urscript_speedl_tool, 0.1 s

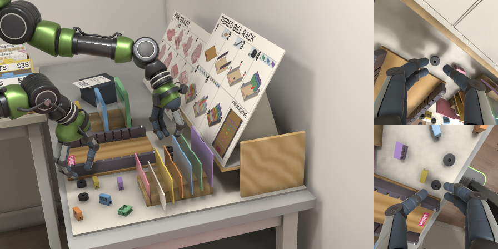R -301 632 1173, 0 100 0, -70 0 -71, 31, tips 0 -25 145, 12 23 146, -12 24 146. L -82 632 1346, 0 100 0, 71 0 -70, 28, tips 0 23 145, 12 -22 147, -12 -22 146. Base. Camera 691, -2 41 91, 100 5 0

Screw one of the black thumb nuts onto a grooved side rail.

speedl(in_tool([0.001, -0.001, 0.075, 0.00, 0.00, 0.00]), a=5) # right
rq_move(192) # right
set_thumb([0.000, 0.000, 0.000]) # right
set_index([0.000, 0.000, 0.000]) # right
set_middle([0.000, 0.000, 0.000]) # right
speedl(in_tool([-0.003, 0.003, 0.076, 0.00, 0.00, 0.00]), a=5) # left
rq_move(199) # left
set_thumb([0.000, 0.000, 0.000]) # left
set_index([0.000, 0.000, 0.000]) # left
set_middle([0.000, 0.000, 0.000]) # left
set_base([0.000, 0.000, 0.00])
